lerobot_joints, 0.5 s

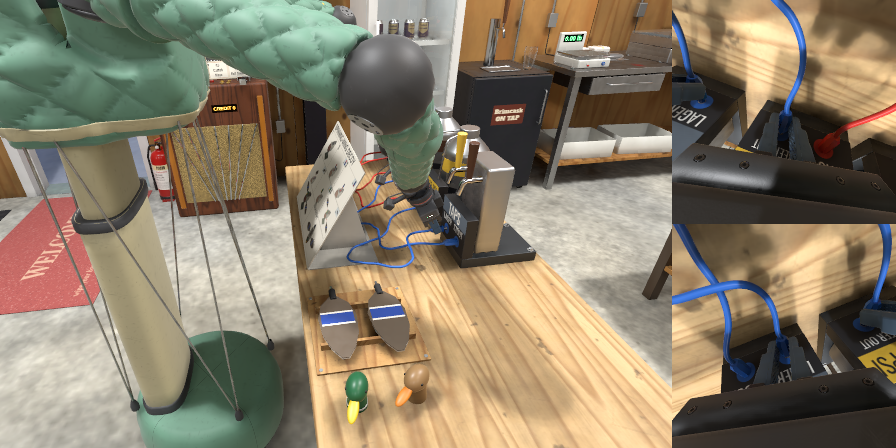R joints 76 41 -120 103 -149 40 -82, 748 -166 70, 46 20 -86, -2 98 21, 15. L joints 75 23 -118 96 -140 49 -76, 749 -31 69, 41 -18 -89, -2 98 -20, 15. Torso joints 942. Base. Camera 363 -1094 664, 10 85 -51, 99 -13 -2
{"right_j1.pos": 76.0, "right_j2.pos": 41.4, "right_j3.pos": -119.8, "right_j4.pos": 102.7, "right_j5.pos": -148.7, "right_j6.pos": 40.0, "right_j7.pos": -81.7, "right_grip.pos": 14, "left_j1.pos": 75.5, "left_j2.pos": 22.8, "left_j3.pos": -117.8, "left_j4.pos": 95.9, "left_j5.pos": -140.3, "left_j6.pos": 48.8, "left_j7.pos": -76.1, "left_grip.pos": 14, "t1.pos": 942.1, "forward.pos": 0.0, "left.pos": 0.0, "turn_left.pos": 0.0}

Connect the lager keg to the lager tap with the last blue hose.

{"right_j1.pos": 77.1, "right_j2.pos": 39.3, "right_j3.pos": -120.9, "right_j4.pos": 98.8, "right_j5.pos": -146.2, "right_j6.pos": 38.0, "right_j7.pos": -83.0, "right_grip.pos": 0, "left_j1.pos": 75.7, "left_j2.pos": 21.7, "left_j3.pos": -117.7, "left_j4.pos": 91.9, "left_j5.pos": -138.1, "left_j6.pos": 46.4, "left_j7.pos": -78.7, "left_grip.pos": 0, "t1.pos": 943.4, "forward.pos": -0.3, "left.pos": 0.0, "turn_left.pos": 0.0}
